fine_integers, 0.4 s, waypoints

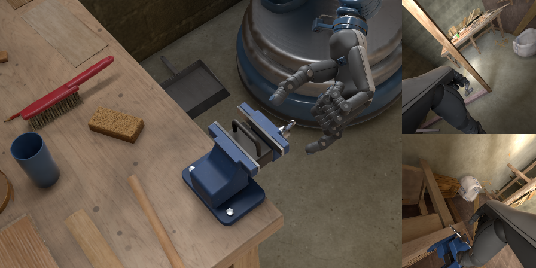R 509 -666 778, -2 -100 -2, 81 -1 -59, 59, tips 21 11 177, 21 121 178, 9 62 105, -14 57 93, -30 55 85. L 502 -94 944, 0 0 -100, -100 0 0, 136, tips 21 16 175, 30 -148 177, 6 -149 178, -18 -150 173, -40 -147 146. Camera 951 -1136 1654, -51 30 -81, 64 76 -12
50925,-66585,77752,8774,16713,-16574,5906,2092,1122,17700,2124,12117,17801,874,6199,10539,-1380,5665,9348,-3022,5512,8503,50174,-9354,94360,-22214,22212,44,13630,2134,1551,17527,2992,-14846,17697,566,-14899,17792,-1781,-14996,17259,-3989,-14703,14586

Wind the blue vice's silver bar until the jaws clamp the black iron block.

50991,-66589,77827,5636,19880,-19315,5899,2101,1163,17665,2087,12129,17799,872,6207,10588,-1388,5664,9345,-2990,5511,8512,50150,-9328,94370,-22207,22223,46,13630,2135,1545,17529,2993,-14846,17697,566,-14899,17792,-1781,-14996,17259,-3989,-14702,14586
